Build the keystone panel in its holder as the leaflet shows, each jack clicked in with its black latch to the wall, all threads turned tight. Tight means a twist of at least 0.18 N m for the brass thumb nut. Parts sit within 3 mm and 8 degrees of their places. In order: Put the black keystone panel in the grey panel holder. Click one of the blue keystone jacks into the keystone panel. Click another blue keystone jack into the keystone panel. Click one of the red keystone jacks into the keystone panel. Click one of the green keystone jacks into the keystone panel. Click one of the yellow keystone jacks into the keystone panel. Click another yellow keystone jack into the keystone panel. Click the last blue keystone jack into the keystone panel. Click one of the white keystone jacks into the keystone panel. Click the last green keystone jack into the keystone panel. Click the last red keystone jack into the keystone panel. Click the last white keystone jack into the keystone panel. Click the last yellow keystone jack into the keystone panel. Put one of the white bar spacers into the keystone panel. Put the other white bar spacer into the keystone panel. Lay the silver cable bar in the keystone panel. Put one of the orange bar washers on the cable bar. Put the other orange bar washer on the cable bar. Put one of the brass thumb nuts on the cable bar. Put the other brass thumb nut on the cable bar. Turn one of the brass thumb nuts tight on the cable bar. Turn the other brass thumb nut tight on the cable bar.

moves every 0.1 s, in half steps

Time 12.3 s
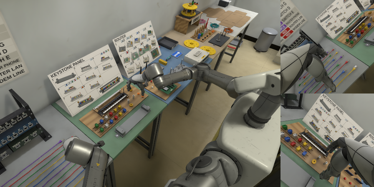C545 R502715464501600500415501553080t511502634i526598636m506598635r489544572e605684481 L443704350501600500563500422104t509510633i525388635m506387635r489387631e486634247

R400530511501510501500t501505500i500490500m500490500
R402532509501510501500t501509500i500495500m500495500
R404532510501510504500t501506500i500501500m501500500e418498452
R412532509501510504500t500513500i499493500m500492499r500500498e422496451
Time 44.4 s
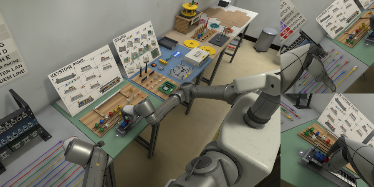C545 R492737423498600502423497564010t516532634i517568636m507549567r489547560e585703458 L443704350501600500563500422104t509510633i525388635m506387635r489387631e486634247

R492448499t499494500i500507500m500499503r500499503
R476436500t499494501m500499505r500497506e463462501
R442450501m500499508r500497507
R414476499t500499500m499499508r500498507
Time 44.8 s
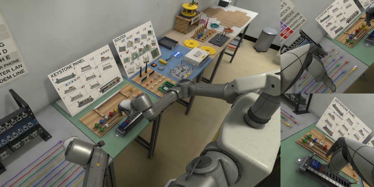C545 R486726423498600502423497564019t515526634i517574636m507548573r489544566e578697457 L443703350500600500563500422104t509510633i525388635m506387635r489387631e486634247

R402500483499500499500i499500500m499500506
R404512464499498499500t500501500m500499504r500500503
R411520451m500500502e431474428
R421522450500498500500m500500502r500500501
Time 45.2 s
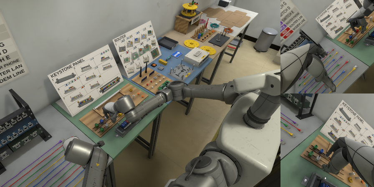C545 R466729417500600501423499563018t515527634i516575636m507546579r489543571e563691444 L443704350501600500563500422104t509510633i525388635m506387635r489387631e486634247

R440528459
R461534471499498501500
R481530485
R496522496
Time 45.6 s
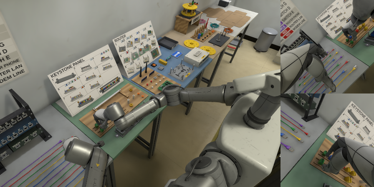C545 R456735411501600501422500563018t515527634i516575636m507547580r489543571e557689434 L443704350501600500563500422104t509510633i525388635m506387635r489387631e486634247

R501512499
hold
hold
hold
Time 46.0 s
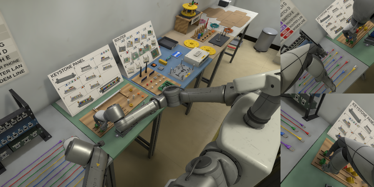C545 R456737410500600501422500563018t515527634i516575636m507547580r489543571e557690433 L443703350500600500563500422104t509510633i525388635m506387635r489387631e486634247

R503514503t500502500i500497500
R501528504t501505500i500494500
R501528504500502500500
R501518501t501504500i501494500
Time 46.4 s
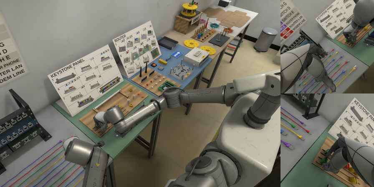C545 R455741411500600501422500563012t515531634i516570636m507547580r489543571e557692432 L443704350501600500563500422104t509510633i525388635m506387635r489387631e486634247

R503510500t501504500i501494500
R504502499i501494500
Rt500499500i500498499
Rt501512496i502486495m500500498r500500499
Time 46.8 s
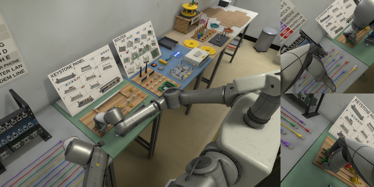C545 R455742411500600501423500563008t516532634i517567636m507547580r489543571e557693432 L443704350501600500563500422104t509510633i525388635m506387635r489387631e486634247

Rt502525491i504475489m500500496r500500497
Rt504533486i506468485
Rt503532487m500500497r500500497
Rt503532487m500500497r500500497
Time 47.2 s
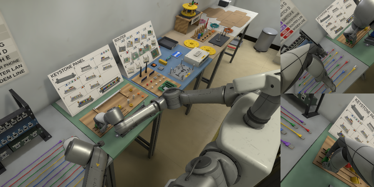C545 R455743411500600501423500563005t516534634i517565635m507547577r489543568e557693432 L443704350501600500563500422104t509510633i525388635m506387635r489387631e486634247

Rt503531487m500500497r500500497
Rt503531487m500500497r500500497
R503494500t503531487m500500497r500501497
R503480500t503531487m500500497r500501497
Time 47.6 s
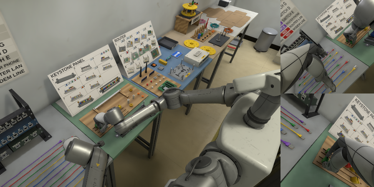C545 R455742411500600501423500563005t516535634i517565635m507547573r489544564e557693432 L443704350501600500563500422104t509510633i525388635m506387635r489387631e486634247

R506462500t503531487m500500497
R508442503t503531487m500500497r500501498e493474517
R518430511t503531487m500501497e498470528
R544442528t503531487r500501499
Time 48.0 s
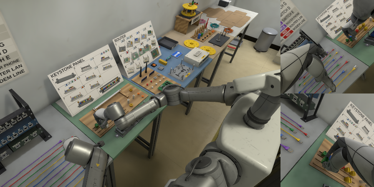C545 R457732412500600501423499563006t516534634i517565635m507548569r489545561e557688436 L443704350501600500563500422104t509510633i525388635m506387635r489387631e486634247

R571464544t503531487r500502499
R586480555t503531487
R590484557t503531487e561518572
R591486545t503531487e563516565
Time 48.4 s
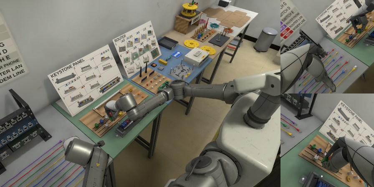C545 R472726422499600501423499563006t516534634i517565635m507549568r489547560e569692451 L443704350501600500563500422104t509510633i525388635m506387635r489387631e486634247

R593490533t503531487e562518555
R588496518t503531487e556518542
R577500509t503531487
R561506502t503531487
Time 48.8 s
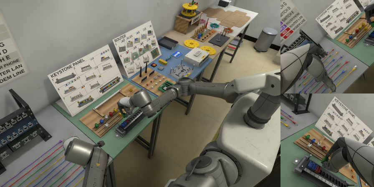C545 R490725426499600501422499563006t516534634i517565635m507549568r489547560e581696460 L443703350501600500563500422104t509510633i525388635m506387635r489387631e486634247

R544512501t503531487
R524516500t502531487
R511514501t502531487
R506508500t502531487
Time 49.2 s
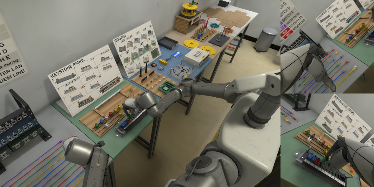C545 R495728426500600501423500563006t516534634i517565635m507549568r489547560e585699461 L443704350501600500563500422104t509510633i525388635m506387635r489387631e486634247

R503502500t502531487
Rt502531487
Rt502531487
R503500500t502531487
R503506500499502501500t502531487
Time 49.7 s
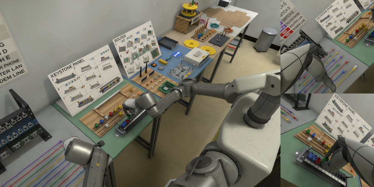C545 R495728426500600500423500563006t516534634i517565635m507549568r489547560e585699461 L443704350501600500563500422104t509510633i525388635m506387635r489387631e486634247

R503512500t502531487
R504520502500502503500t502531487
R504524502t502531487
R503522503t502531487
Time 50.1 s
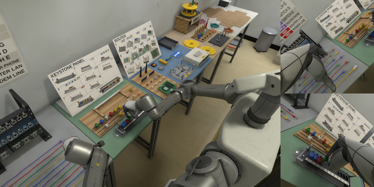C545 R495733427499600500423499564006t516534634i517565635m507549568r489547560e587701461 L443704350501600500563500422104t509510633i525388635m506387635r489387631e486634247

R503516500t502531487
R501514499t502531487
R503514500t502531487
R503514500t502531487
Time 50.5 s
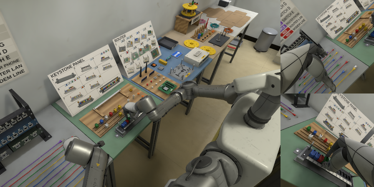C545 R495736427499600500423499564006t516535634i517565635m507549568r489547560e588703460 L443703350500600500563500422104t509510633i525388635m506387635r489387631e486634247

R504518502t502531487
R501522501t502531487
R501526501t502531487
Rt502531487
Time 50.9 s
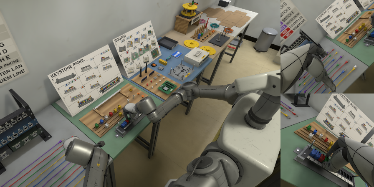C545 R495738427498600500423498564006t516535633i517565635m507549568r489547560e588704460 L444703350500600500563500422104t509510633i525388635m506387635r489387631e486634247

Rt503531487
Rt503531487
R504516502t503531487
Rt502524491i504475490
R504508502t501508498i502491498
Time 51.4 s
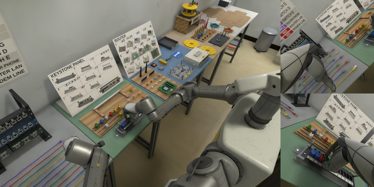C545 R495738427499600500423499564004t516535633i527562635m507548568r489547560e588704460 L443703350500600500563500422104t509510633i525388635m506387635r489387631e486634247

R501502501t500499500i497500500e498494504
R500498500i491504500
R504496504t500499500
R508486503i498502500
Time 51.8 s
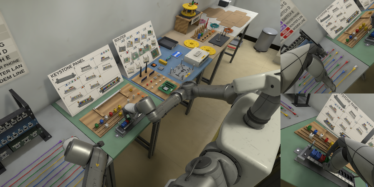C545 R495737427499600500423499564010t515532634i518567636m507548568r489547560e588703460 L443704350501600500563500422104t509510633i525388635m506387635r489387631e486634247

R505474503t500499500i498503500
R498452504t499494500i498508500m500499503r500498503
R490438509m500498505r500497507
R469450528m500499508r500497507
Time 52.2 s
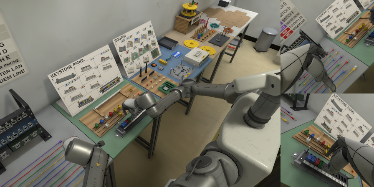C545 R493728428499600500423499564018t515526634i516574636m507547572r489544565e586700461 L443703350500600500563500422104t509510633i525388635m506387635r489387631e486634247

R449474551t500499500i500501500m500500505r500499506e474460510
R444504560500498500500m500500503r500500504
R453526555500496500500m500500502r500500503
R469540541m500500502
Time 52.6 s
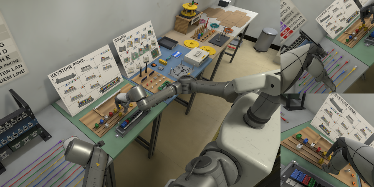C545 R482730440500600500422500563019t515526634i516575636m507547577r489544570e582694462 L443704350501600500563500422104t509510633i525388635m506387635r489387631e486634247

R484542525500498500500m500500502
R494534511m500500502r500500501
R500520503501500501500m500500502
R503510500m500501502
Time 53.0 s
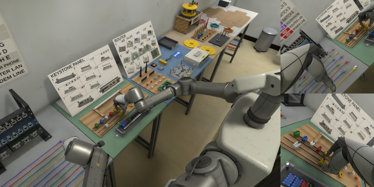C545 R481736442500600500422500563018t515526634i516575636m507546579r489544571e582696461 L443703350500600500563500422104t509510633i525388635m506387635r489387631e486634247

hold
hold
R503498500
R503500500i500497500
R501514501t501504501i500494500
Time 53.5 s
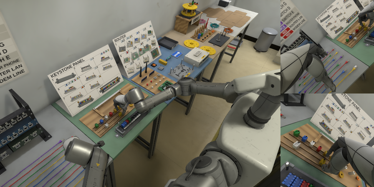C545 R480737442500600500422500563018t515526634i516574636m507547580r489544571e583696461 L443704350501600500563500422104t509510633i525388635m506387635r489387631e486634247

R503528503i500494500
R504528502t501504500i500494500
R503520500t501506500i500494500
Ri501494500
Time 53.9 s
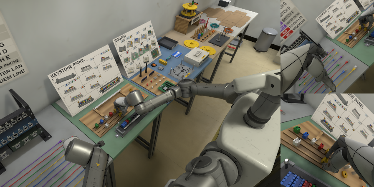C545 R480742442500600500422500563009t515532635i516567636m507547580r489544571e583699460 L443704350501600500563500422104t509510633i525388635m506387635r489387631e486634247

R503502500t501505500i500498500
Rt501511496i502487495m500500499r500500499
R503500500t502523491i504475489m500500496r500500497
Rt504533486i507466483
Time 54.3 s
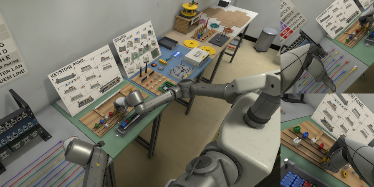C545 R480743442500600500422500563006t516533634i517564635m507548578r489544569e583699460 L443704350501600500563500422104t509510633i525388635m506387635r489387631e486634247

Rt503533486i506468484m500500497r500500497
Rt503532486m500500497r500500497
Rt503532486m500500497r500500497
Rt503531487m500500497r500500497
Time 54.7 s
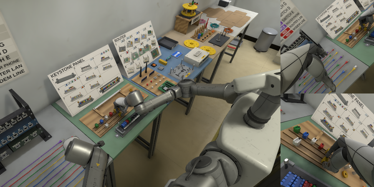C545 R480742442500600500422500563006t516535634i518565635m507548574r489544566e583699460 L443704350501600500563500422104t509510633i525388635m506387635r489387631e486634247

Rt503531487i505467484m500500497r500501497
R503496500t503531487m500500497r500501497
R503480500t503531487m500500497r500501497e493486504
R504462499t504531487m500500497e490478509
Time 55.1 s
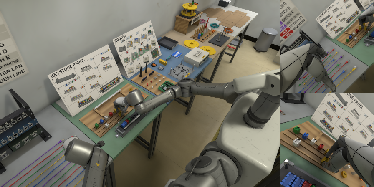C545 R480740442500600500422500563006t516534634i518565635m507548570r489545562e583698460 L443704350501600500563500422104t509510633i525388635m506387635r489387631e486634247

R507438496t504531487m500501497r500501498
R515426492t504531487
R537432478t504531487r500501499
R560452463t504531487
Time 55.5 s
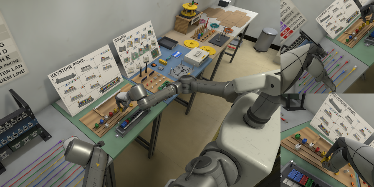C545 R485727439499600500422499563006t516534634i518565635m507549568r489546560e583694463 L443704350501600500563500422104t509510633i525388635m506387635r489387631e486634247

R569474458t504531487e519508510
R563490460t504531487e517512504
R550504466500502497500t504531487e514516498
R534514475t504531487e509516495
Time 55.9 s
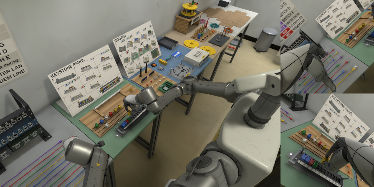C545 R497725431500600501423499563006t516534634i518565635m507549568r489546560e588697465 L443703350501600500563500422104t509510633i525388635m506387635r489387631e486634247

R519516486t504531487
R510514494t504531487
R504508499t504531487
R503502500t504531487
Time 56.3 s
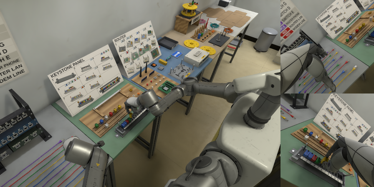C545 R498728430500600501423500563006t516534634i518565635m507549568r489546560e589699464 L443704350501600500563500422104t509510633i525388635m506387635r489387631e486634247

Rt504531487
Rt504531487
R503500500t504531487
R503504500501502504500t504531487
R504512502502504506500t504531487
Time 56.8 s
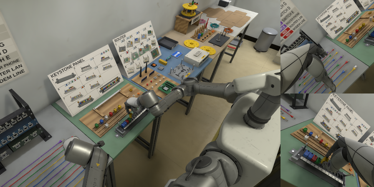C545 R498729430499600501423498564006t516534634i518565635m507549568r489546560e589699464 L443704350501600500563500422104t509510633i525388635m506387635r489387631e486634247

R504520502t505531487
R504524502t505531487
R503522500t505531487
R503518500t505531487
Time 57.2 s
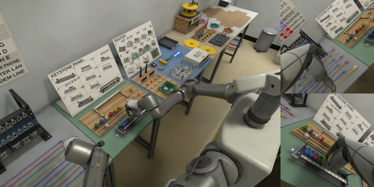C545 R498734430498600502424498565006t516534634i518565635m507549568r489546560e591702463 L443704350501600500563500422104t509510633i525388635m506387635r489387631e486634247

R503514500t505531487
R503512500t505531487
R503514500t505531487
R503518500t505531487
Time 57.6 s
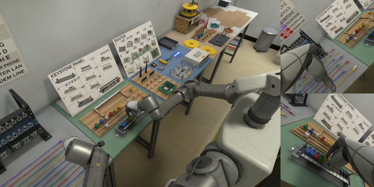C545 R498736430498600502424497565006t516534634i518564635m507549568r489546560e591703462 L443703350500600500563500422104t509510633i525388635m506387635r489387631e486634247

R501522501t505531487
R503526503t505531487i506468484
R503524503t504532487
R501518501500500500500t503532486i506468484
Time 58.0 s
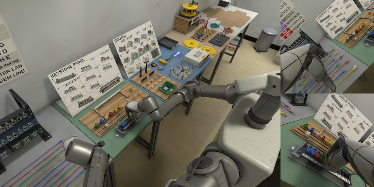C545 R498737430497600502424497565006t516534634i517564635m507549568r489546560e592704462 L444703350500600500563500422104t509510633i525388635m506387635r489387631e486634247

Rt503532487
Rt503532487
Rt502525491i504475489
R504508502t500509498i501491498
R503502500t500499500i499500500
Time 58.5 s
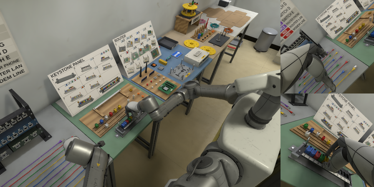C545 R498737430497600502424497565007t516534634i521565636m507549568r489546560e592704462 L443704350500600500563500422104t509510633i525388635m506387635r489387631e486634247

R503500500i497500499e497494503
R503496500t500499500i499500499
R504486502i499500500
R504474502t500498500i498502500
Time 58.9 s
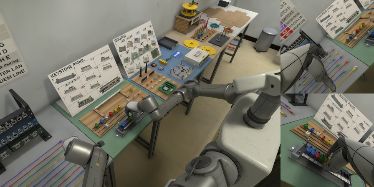C545 R498737430498600502424497565010t515531634i517567636m507549568r489546560e591703463 L443704350501600500563500422104t509510633i525388635m506387635r489387631e486634247

R500454503t499494500i498508500m500499503r500499503
R491440508t499493500m500499505r500498506
R466448525t500497500i500506500m499499508r500497507
R442470543r500499506e467460505
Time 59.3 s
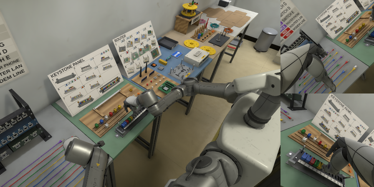C545 R495727433498600502424497565020t514525634i516574636m507547573r489544566e588698464 L443703350500600500563500422104t509510633i525388635m506387635r489387631e486634247

R427496554499498499500m500501504r500500505e466462501
R426512558t500501500i500499500m500500502e466472492
R430522554499498499500m500500502r500500502e467480487
R438524547m500500502e468484485
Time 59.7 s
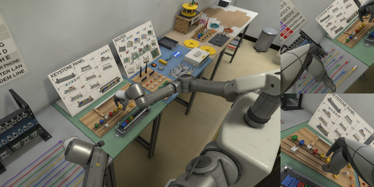C545 R479729444500600501423500564018t515526634i516575636m507547577r489544571e581692463 L443704350501600500563500422104t509510633i525388635m506387635r489387631e486634247

R455530534500498500500m500500502
R475534523m500500502
R488528511m500500502
R497520505
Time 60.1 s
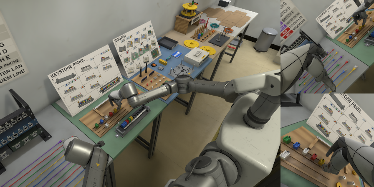C545 R472735449501600500422500563018t515527634i516575636m507547579r489544571e577691460 L443704350500600500563500422104t509510633i525388635m506387635r489387631e486634247

hold
hold
hold
R503516500t501503500i500496500
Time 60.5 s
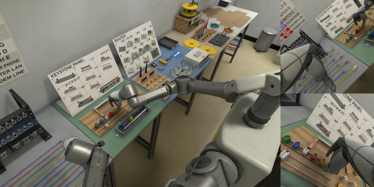C545 R472736449500600501422500563018t515527634i516575636m507547580r489544571e577692460 L443704350500600500563500422104t509510633i525388635m506387635r489387631e486634247

R503530500t501504500i500494500
R503530500i500494500
R503520500t500503501i500494500
R503510500t500503501i500494500
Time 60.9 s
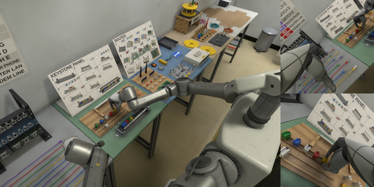C545 R472742449500600501422500563011t515531634i517568636m507547580r489544571e578695458 L443704350501600500563500422104t509510633i525388635m506387635r489387631e486634247

Rt501504500i501494500
Rt501506500i500499500
Rt501513496i502486495m500500499r500500499
Rt502525491i504474489m500500496r500500497
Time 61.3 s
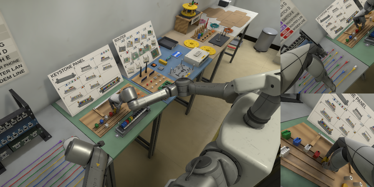C545 R472742449500600501422500563007t516533635i517566636m507547580r489544571e578695458 L443704350501600500563500422104t509510633i525388635m506387635r489387631e486634247

Rt504534485i507465483
Rt504533485m500500497r500500497
Rt504533486m500500497r500500497
Rt504533486m500500497r500500497
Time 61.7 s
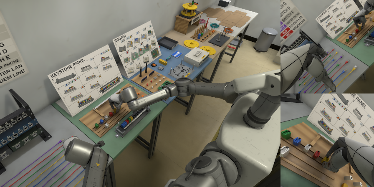C545 R472743449500600501422500563005t516535634i517565636m507548576r489544567e578695458 L443704350501600500563500422104t509510633i525388635m506387635r489387631e486634247

Rt504533486m500500497r500500497
R503496500t504533486m500500497r500501497
R503480500t504533486m500500497r500501497
R504462499t504533486m500500497r500501497
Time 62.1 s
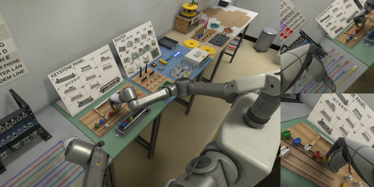C545 R472741449500600501422500563006t516535634i517565636m507548572r489545563e578695459 L443704350501600500563500422104t509510633i525388635m506387635r489387631e486634247

R507440496t504533486i507466483m500500497
R517428493t504533486m500500497r500501498e497470518
R545438479t504533486m500501498e516484524
R575460464t504533486r500501499e534504526
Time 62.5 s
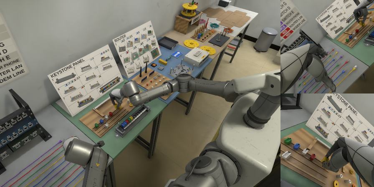C545 R476729447500600501422499563006t516534634i517565636m507548568r489546560e579691463 L443704350501600500563500422104t509510633i525388635m506387635r489387631e486634247

R589476456t504533486e541516522
R589482456t504533486e539520517
R579490460t504533486e532520509
R568496462t503533486e525518504
